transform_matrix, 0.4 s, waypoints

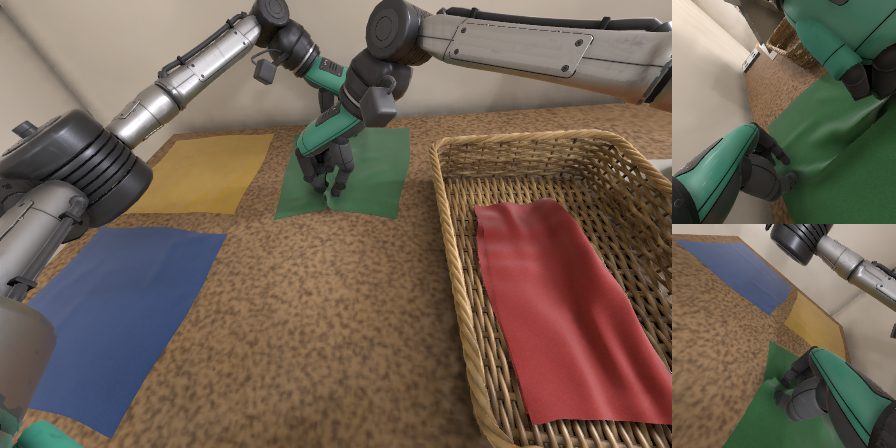R 534 195 816, 0 0 -100, -18 98 0, 0, tips 16 40 122, 17 55 124, 6 45 62, -10 43 56, -22 42 51. L 710 227 817, 14 3 -99, -18 98 0, 5, tips 15 -31 124, 16 -59 126, 7 -43 74, -10 -40 66, -21 -39 59. Base. Head 22 28. Camera 242 34 1096, 59 33 -74, 35 -93 -14
right matrix: -0.984 -0.177 -0.003 0.534 -0.177 0.984 -0.005 0.195 0.004 -0.004 -1.000 0.816; gripper: 0.000; thumb: 0.016 0.040 0.122; index: 0.017 0.055 0.124; middle: 0.006 0.045 0.062; ring: -0.010 0.043 0.056; little: -0.022 0.042 0.051
left matrix: -0.973 -0.181 0.144 0.710 -0.179 0.983 0.028 0.227 -0.147 0.001 -0.989 0.817; gripper: 0.005; thumb: 0.015 -0.031 0.124; index: 0.016 -0.059 0.126; middle: 0.007 -0.043 0.074; ring: -0.010 -0.040 0.066; little: -0.021 -0.039 0.059
base: 0.000 0.000 0.000
head: 0.386 0.488

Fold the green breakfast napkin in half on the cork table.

right matrix: -0.984 -0.177 -0.004 0.535 -0.177 0.984 -0.005 0.193 0.004 -0.004 -1.000 0.817; gripper: 0.001; thumb: 0.015 0.034 0.123; index: 0.016 0.060 0.125; middle: 0.006 0.045 0.066; ring: -0.010 0.042 0.058; little: -0.021 0.040 0.054
left matrix: -0.973 -0.181 0.144 0.711 -0.179 0.983 0.028 0.227 -0.147 0.001 -0.989 0.817; gripper: 0.020; thumb: 0.015 -0.020 0.124; index: 0.015 -0.073 0.125; middle: 0.006 -0.043 0.075; little: -0.021 -0.040 0.059
head: 0.385 0.488
